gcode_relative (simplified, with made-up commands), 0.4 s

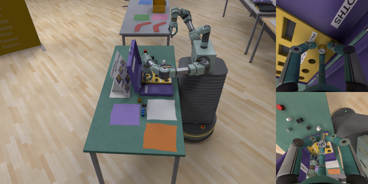R 300 -300 340, 5 0 -100, -65 76 -3, 20, tips 0 -18 146, 16 9 147, -15 9 146. L 553 87 45, 0 0 -100, 50 86 0, 34, tips 0 25 147, 22 -13 147, -22 -12 147. Base. Camera 485 1786 1354, 7 -75 -66, -100 -7 -4

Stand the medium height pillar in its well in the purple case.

T1 G91 G1 X28.3 Y35.2 Z-22.9 A0.1 B0.0 C2.2 S5.3
T2 G91 G1 X-1.0 Y5.3 Z41.9 A0.0 B0.0 C0.0 S57.9
T2 M100 (thumb) 0.0 9.7 0.0
T2 M100 (index) 9.0 -5.2 -0.2
T2 M100 (middle) -9.8 -5.4 -0.2
